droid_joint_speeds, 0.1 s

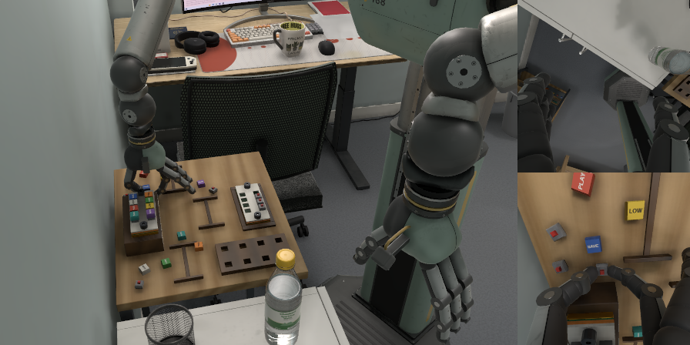R joints 76 52 -114 85 -54 -6 -29, 497 -372 839, 0 0 -100, -89 46 0, 11, tips 0 -16 145, 23 96 134, 0 12 146, -23 98 132. L joints -50 133 38 114 -61 15 -120, 484 308 1095, 0 0 -100, 0 -100 0, 126, tips 0 76 145, 23 -74 147, 0 -74 147, -23 -74 147. Torso joints 871. Camera 935 525 1629, -53 -60 -60, -76 65 1

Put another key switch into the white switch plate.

[0.14, 0.11, 0.05, 0.20, -0.17, -0.02, 0.06, 1.00, 0.000, 0.000, 0.000, 0.000, -0.025, 0.013, 0.000, 0.000, 0.000, 0.000, -0.019, 0.014, 0.00, 0.00, 0.00, 0.01, 0.00, 0.00, 0.00, 0.00, 0.000, 0.000, 0.000, 0.000, 0.000, 0.000, 0.000, 0.000, 0.000, 0.000, 0.000, 0.000, 0.000]
